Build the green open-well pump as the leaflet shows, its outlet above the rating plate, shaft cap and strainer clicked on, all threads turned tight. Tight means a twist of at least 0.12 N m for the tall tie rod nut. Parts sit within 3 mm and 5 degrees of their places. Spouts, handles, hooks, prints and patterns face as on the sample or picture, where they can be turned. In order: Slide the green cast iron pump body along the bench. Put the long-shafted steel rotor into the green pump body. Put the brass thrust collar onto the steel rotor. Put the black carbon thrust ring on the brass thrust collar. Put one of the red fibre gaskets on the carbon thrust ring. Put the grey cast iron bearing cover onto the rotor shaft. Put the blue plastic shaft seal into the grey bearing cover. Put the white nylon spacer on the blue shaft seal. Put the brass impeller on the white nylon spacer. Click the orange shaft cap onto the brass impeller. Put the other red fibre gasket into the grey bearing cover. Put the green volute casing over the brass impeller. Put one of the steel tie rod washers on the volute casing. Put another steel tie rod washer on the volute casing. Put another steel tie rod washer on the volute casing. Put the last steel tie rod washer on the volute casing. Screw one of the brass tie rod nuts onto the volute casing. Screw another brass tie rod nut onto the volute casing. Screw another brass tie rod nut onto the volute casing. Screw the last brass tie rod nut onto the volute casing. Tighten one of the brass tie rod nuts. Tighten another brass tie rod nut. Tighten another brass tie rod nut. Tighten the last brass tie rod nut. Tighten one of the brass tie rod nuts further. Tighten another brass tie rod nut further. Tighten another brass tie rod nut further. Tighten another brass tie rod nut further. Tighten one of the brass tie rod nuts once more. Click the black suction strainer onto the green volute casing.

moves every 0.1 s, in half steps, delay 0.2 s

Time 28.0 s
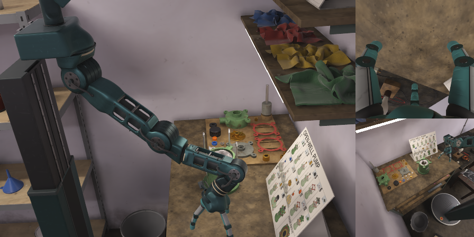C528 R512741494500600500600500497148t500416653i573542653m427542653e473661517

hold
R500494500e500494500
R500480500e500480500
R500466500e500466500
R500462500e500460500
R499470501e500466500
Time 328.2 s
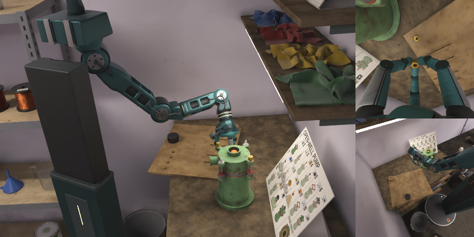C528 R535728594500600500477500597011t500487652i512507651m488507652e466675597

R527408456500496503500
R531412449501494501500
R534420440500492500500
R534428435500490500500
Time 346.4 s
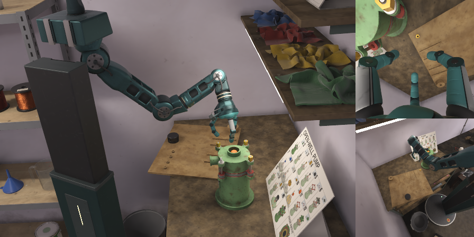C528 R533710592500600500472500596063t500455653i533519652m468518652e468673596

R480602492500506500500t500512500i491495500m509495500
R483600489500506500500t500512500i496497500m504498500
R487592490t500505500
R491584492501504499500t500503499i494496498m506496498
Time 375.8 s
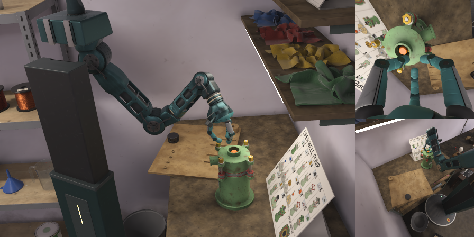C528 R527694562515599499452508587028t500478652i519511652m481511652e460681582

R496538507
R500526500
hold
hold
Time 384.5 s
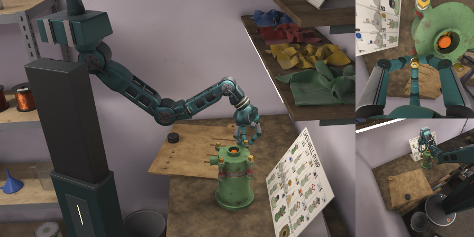C528 R550702567500600500408500540021t500482653i517510652m484509652e473670579

Rt500501500i496497500m504497500
R499500501t500503498i499499499m502499499
Rt500515492i484491490m517490489
Rt500527484i471483477m530483477
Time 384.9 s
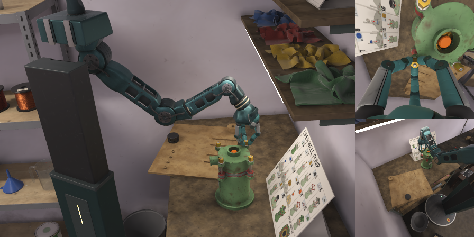C528 R550702567500600500408500540013t500486653i513507653m486508653e473670579

Rt500531479i466480470m535480470
R499498501500514500500t500525484i472484478m529483477
R499498501500536500500t500522487i476486482m525485482
R499498501500552500500
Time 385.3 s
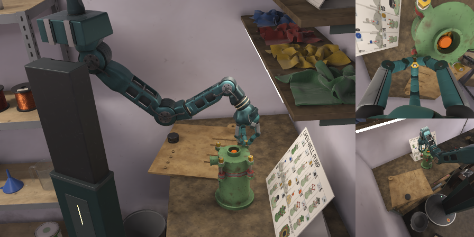C528 R550702567500600500409500540009t500488652i511506651m488507652e473670580

R499498501500560500500t500525484i472484478m529483477
R499498501500560500500t500528482i469482475m532481474
R500498500500560500500t500530480i467480471m534480470
R500498500500560500500
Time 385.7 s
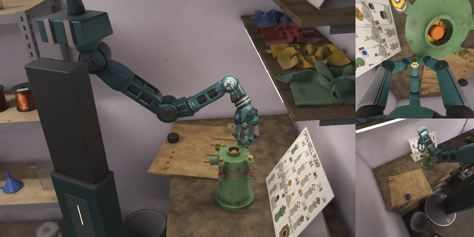C528 R550702567500600500430500571009t500488652i511506651m488507652e475668582

R500498500500560500500
R500498500500552500500
R500498500500536500500
R500498500500526500500
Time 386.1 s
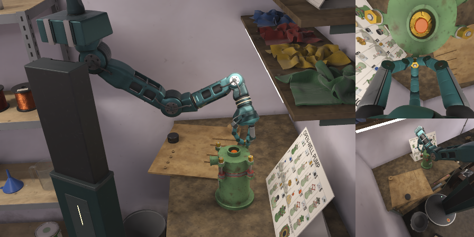C528 R550702567500600500465500594009t500488652i511506651m488507652e479663584

R500498500500522500500
R500500500500494500500
hold
hold
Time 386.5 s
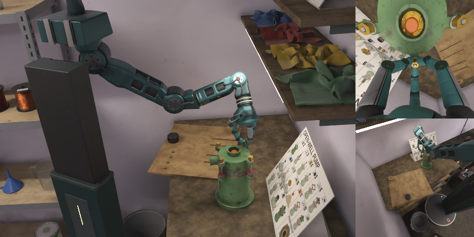C528 R550702567500600500481500598009t500488652i511507651m488507652e482659585

hold
hold
R500500500500512500500
R500500500500524500500
R500500500500530500500
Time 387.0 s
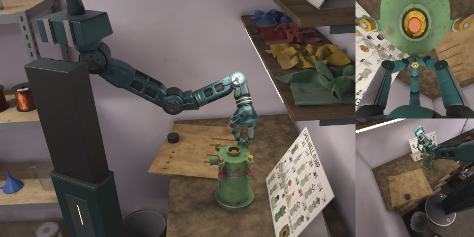C528 R550703567501600500474500597009t500488652i511506651m488507652e481661584

R500500500500530500500
R500500500500520500500
hold
hold
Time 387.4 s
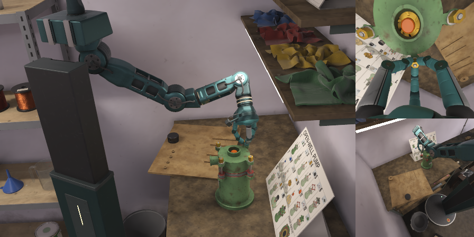C528 R550702567501600500494500600009t500488652i511507651m488507652e483657585

R500500500500494500500t500523486i474484480m527484480
R500500500500488500500t500508496i490494495m510494495
R500500500500484500500t500499500i501500500m499500500
R500500500500484500500t500499500
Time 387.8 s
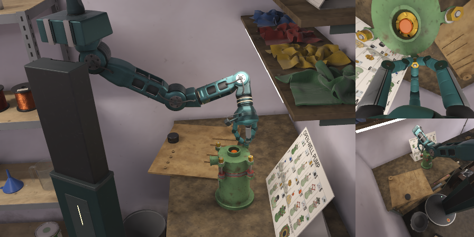C528 R550702567501600500493500600010t500488652i511507651m488507652e483657585

R500500500500486500500t500499500i501501500m499501500
R500498500500490500500t500498499i501501499m499501499
R500486500t500494499i504503499m496503499
R499472499500498500500t500493500i507504500m494503500
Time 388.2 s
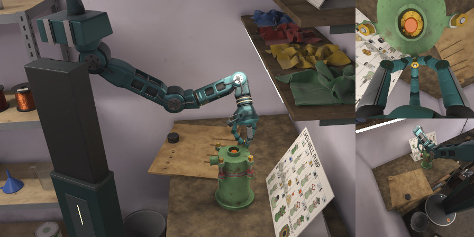C528 R550702567501600500481500598014t500485653i513508652m486508652e482659585

R493464493501494499500i505503501m496502501
R483466486501488499500
R470474473501480499500
R460482463501474496500
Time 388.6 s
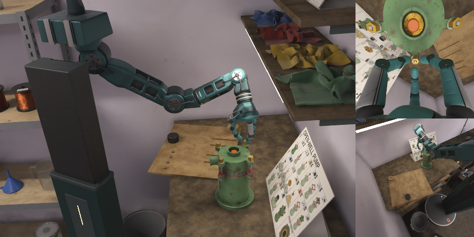C528 R549697566501600500476500597027t500478652i519511652m481511652e481660584

R455490458501468493500
R452494455501466493500
R450498454500464494500
R450500454500464494500
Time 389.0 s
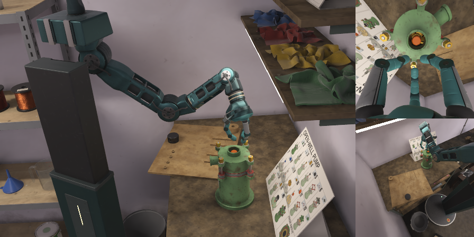C528 R542693560504600502461500592028t500478653i520511652m481511653e475667580

R450502454500464494500
R450504454501466493500
R452508455500466492500
R455512458499468493500
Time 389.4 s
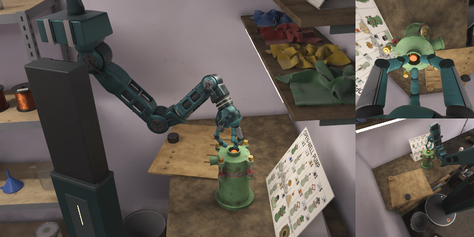C528 R532693550508600503438502579028t500478653i520511652m481511653e465676573

R465520468499476496500
R477528477500484497500
R489534489500492497500
R497534497
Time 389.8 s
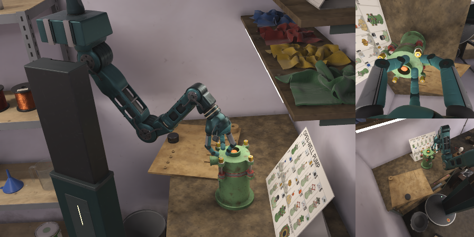C528 R523696541512599505423506563028t500478653i520511652m481511653e455682568

R500524500
hold
hold
hold
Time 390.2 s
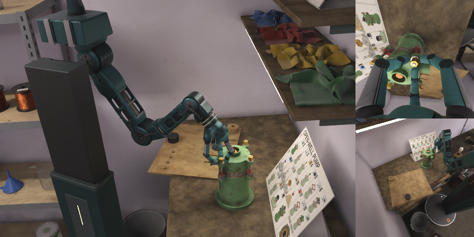C528 R522702540513599506421507560028t500478653i520511652m481511653e451684568

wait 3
Rt500505500i496498500m505497500
hold
Rt500505500i496498500m505497500
Rt500505500i496498500m505497500
Rt500505500i496498500m505497500
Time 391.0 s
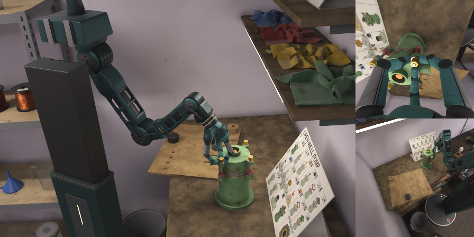C528 R522702540513599506421507560021t500482653i517510652m484509653e451684568

Rt500500499i496497500m505497500
Rt500499499i496497500m501500499
Rt500509496i492495495m510494494
Rt500522489i478487484m525485482
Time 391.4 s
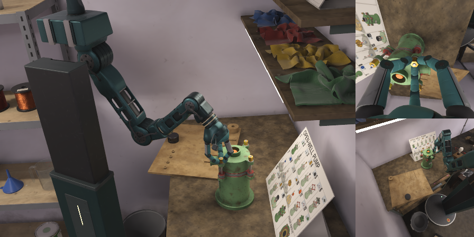C528 R522702540513599506421507560014t500484652i513507653m487507653e451684568

Rt500528484i470483476m533481474
R499500501500508500500i471483477m532481474
R499498501500522500500t500525485i472484478m531482475
R499498501500528500500i473484479m530482476
R499498501500524500500t500526484i472483477m531481474
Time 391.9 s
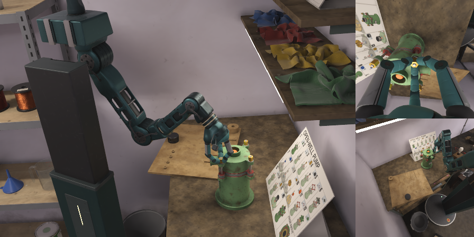C528 R522702540513599505422507562010t500487652i511507652m489506653e451684569

R499498501500516500500t500524486i473484479m529482477
R499498501500514500500t500525485i472484478m531482475
R499498501500512500500t500528482i469482474m534480471
R499498501500512500500t500531480i466480470m536478467
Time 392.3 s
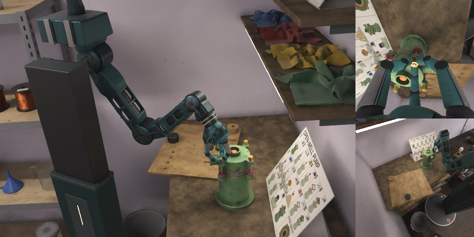C528 R522702540514599503433507574010t500487652i511507652m489506652e451684570

R499498501500518500500t500532478i465479467m537478464
R499498501500530500500i465480468m537478465
R499498501500536500500t500531479m537478465
R499498501500538500500
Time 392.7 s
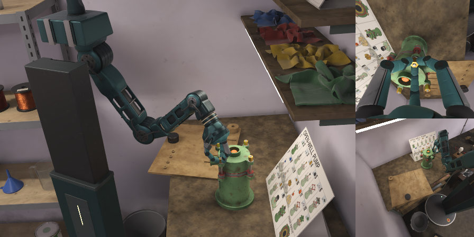C528 R522702540514599502441507580009t500487652i511506651m489506652e452684571

R499498501500540500500
R499498501500540500500
R499498501499538501500
R499498501499538501500
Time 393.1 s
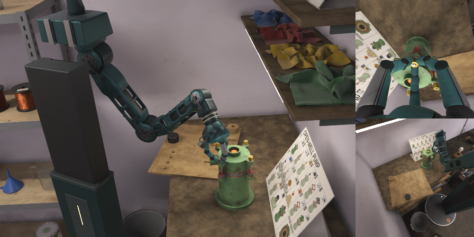C528 R522702540514599498468507595009t500487652i511506651m489506652e455682573

R499498501500540500500
R499498501500540500500
R499498501500540500500
R499498501500540500500m537477465
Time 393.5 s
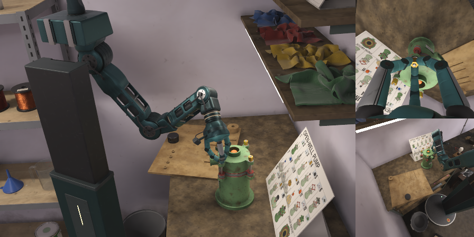C528 R522702540513599494492507599009t500487652i511506651m489506652e458681574

R499498501500540500500m537477465
R499498501500540500500m537477465
R499498501500530500500m537477465
R499498501500516500500m537477465
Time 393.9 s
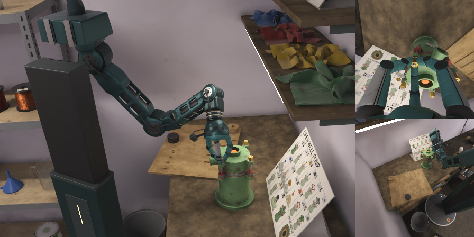C528 R522702540511599491520507598009t500487652i511506651m489506652e462678575

Rm537477465
Rm537477465
Rm537477465
R497498500500498500500t500517491i480488487m521487485
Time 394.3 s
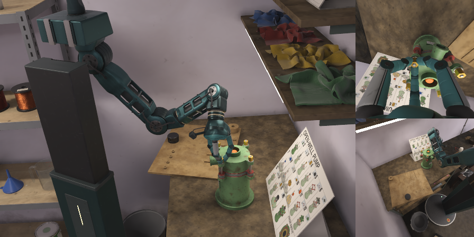C528 R522702540509599489532507594009t500487652i511506651m489506652e465676575

R497498500499490501500t500501500i499500500m501500500
R497498500499484501500t500499500i501500500m499500500
R497500500499482501500t500499500i501501500m499500500
R499500499499484501500t500499499i501501499m499500499
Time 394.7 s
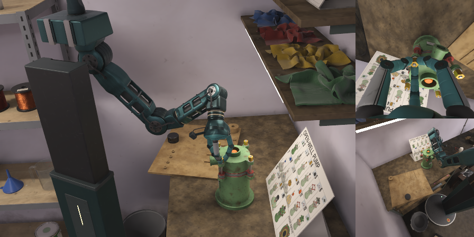C528 R522702540509599489527508596012t500485653i512507652m488507653e464677575

R500500500499488501500t500498499i502501499m499501499
R500492500499492501500t500493500i506503500m494504499
R501478501t500494500m493504499
R504468501500498500500i504502501m496503500
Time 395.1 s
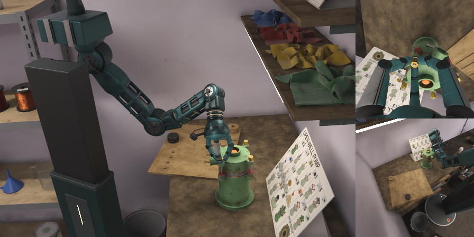C528 R522702540509599489517509598017t500483652i514508651m485508653e463678575

R510464501501494501500
R518470499501486504500
R530480498501478504500
R541490498503472506500
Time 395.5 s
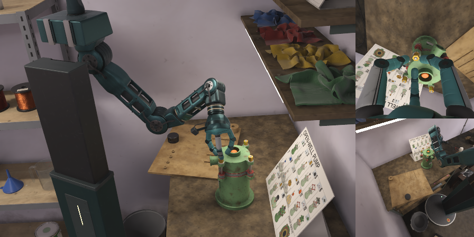C528 R524695540508599490511509599028t500478652i519511652m480512652e467675574

R547494498501468507500
R549496498501466507500
R548500500504466507500
R548502500506466506500
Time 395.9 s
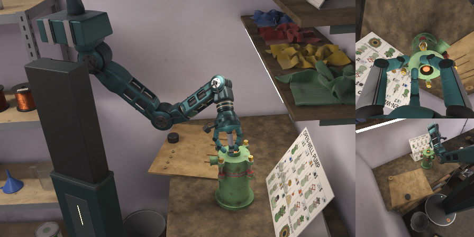C528 R532694540505600492492508599028t500478652i519511652m480512652e470671573

R548504497504466504500
R548506497504468504500
R545508500504468504500
R540514500503472503500
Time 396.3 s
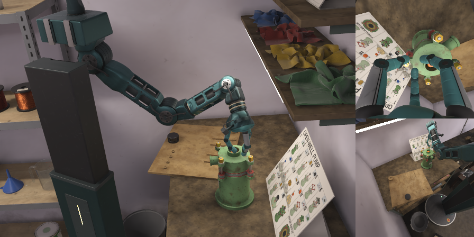C528 R542694540502600497467504594028t500478652i519511652m480512652e476665571

R530522498503480500500
R517528500503488500500
R506532500
R500528500
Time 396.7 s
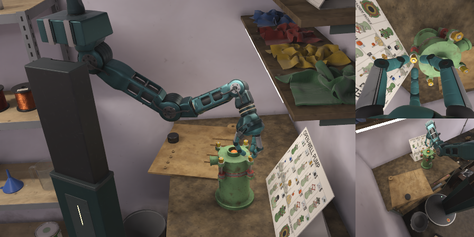C528 R550699540499600500451500587028t500478652i519511652m480512652e480660569

hold
R500504500
hold
hold
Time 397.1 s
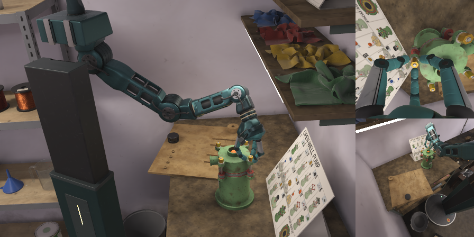C528 R550702540500600500450500587028t500478652i519511652m480512652e479661569

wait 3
Rt500504500i496498500m504498500
hold
Rt500504500i496498500m504497500
Rt500504500i496498500m504497500
Rt500504500i496498500m504497500
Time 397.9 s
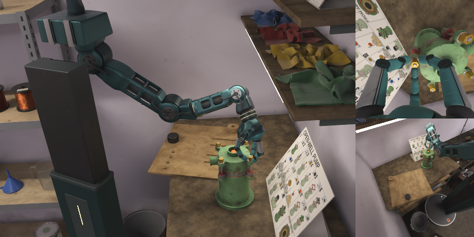C528 R550703540500600500450500587021t500481652i516509652m483510653e479661570

Rt500504500i496498500m505497500
Rt500504500i499500500m505497500
Rt500506497i491495495m509495495
Rt500519489i475486482m524486482
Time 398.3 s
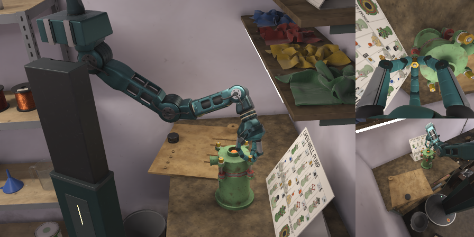C528 R550703540500600500450500587014t500485652i513508653m487508653e479661570

Rt500523485i470483476m529483476
R500498500500508500500i471483477
R500498500500524500500t500523485i470483476m529483476
R500496500500538500500t500525484i468481474m531482474
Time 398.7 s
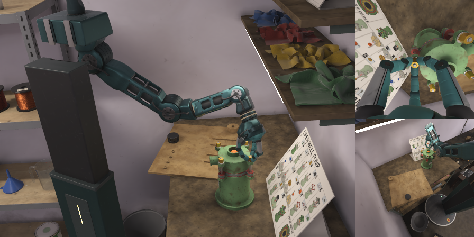C528 R550703540500600500451500587010t500487651i512507652m489506652e479661570

R499496501500542500500t500528481i465479468m534480468
R499498501499544499500t500531478i462478463m537479463
R499496501499544499500t500532476i461477461m539478461
R499496501500538500500
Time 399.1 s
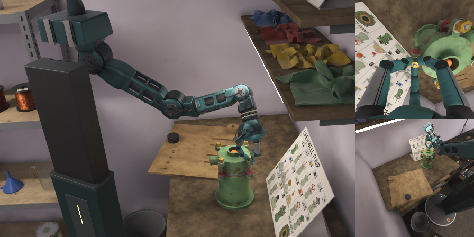C528 R550703540500600500474500596009t500487651i512507652m489506652e481658570

R500496500500528500500
R499496501500520500500
R499498501500498500500
hold
